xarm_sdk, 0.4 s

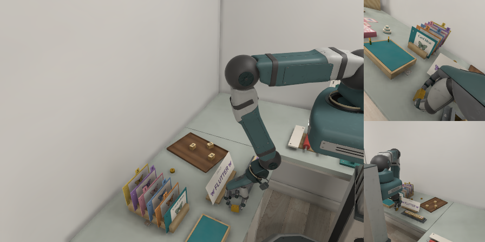R 332 202 26, -12 26 -96, 98 16 -8, 14, tips 15 27 124, 15 67 125, 7 45 63. Camera 146 840 847, 45 -71 -54, -86 -50 -6
arm.set_servo_cartesian([331.9, 201.7, 26.5, -175.0, -16.1, 97.6])
arm.set_gripper_position(121)
arm.move_thumb(15.4, 27.1, 123.9)
arm.move_index(15.5, 66.9, 125.3)
arm.move_middle(6.6, 44.6, 63.2)

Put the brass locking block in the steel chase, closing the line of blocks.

arm.set_servo_cartesian([331.8, 201.9, 28.9, -175.0, -16.2, 97.6])
arm.set_gripper_position(156)
arm.move_thumb(15.3, 23.7, 123.9)
arm.move_index(15.3, 70.4, 125.3)
arm.move_middle(6.6, 44.6, 63.1)
